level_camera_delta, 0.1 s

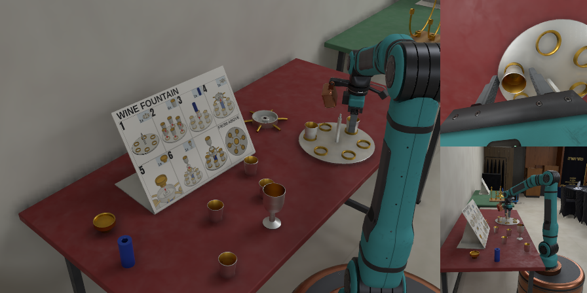R 448 856 1409, 0 100 0, -27 0 -96, 64. Camera 899, 0 56 83, 100 1 0

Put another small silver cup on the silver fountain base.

R500493500
